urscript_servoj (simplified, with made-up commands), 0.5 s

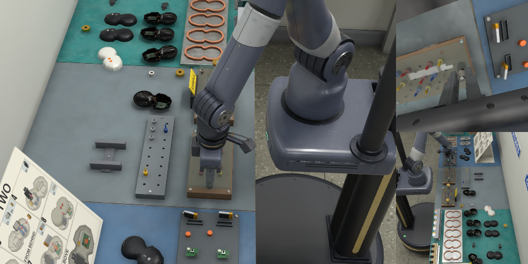R joints -40 35 113 0 32 42, 318 220 876, 1 0 -100, 2 100 0, 14. Torso joints 528. Base. Camera 313 1020 1902, 3 -67 -74, -100 -5 0
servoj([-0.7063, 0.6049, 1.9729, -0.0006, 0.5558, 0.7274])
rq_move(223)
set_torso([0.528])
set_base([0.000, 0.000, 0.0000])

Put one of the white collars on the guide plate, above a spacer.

servoj([-0.7061, 0.6215, 1.9745, -0.0001, 0.5365, 0.7264])
rq_move(254)
set_base([0.000, 0.000, 0.0001])
